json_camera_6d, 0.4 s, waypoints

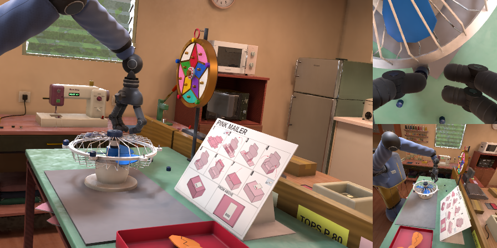R -228 33 1579, -10 98 16, -85 -17 51, 19, tips 0 -22 159, 15 20 160, -15 20 160. Base. Camera 1333, 10 -98 -16
{"arm": {"position": [-0.228, 0.033, 1.579], "rotation": [-0.525, 0.084, -0.847, -0.846, -0.166, 0.507], "gripper": 0.019, "thumb": [0.000, -0.022, 0.159], "index": [0.015, 0.020, 0.160], "middle": [-0.015, 0.020, 0.160]}, "base": [0.000, 0.000, 0.000]}

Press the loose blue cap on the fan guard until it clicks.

{"arm": {"position": [-0.229, 0.050, 1.579], "rotation": [-0.524, 0.083, -0.847, -0.846, -0.167, 0.507], "gripper": 0.019, "thumb": [0.000, -0.021, 0.159], "index": [0.015, 0.020, 0.160], "middle": [-0.015, 0.020, 0.160]}, "base": [-0.001, 0.001, 0.000]}
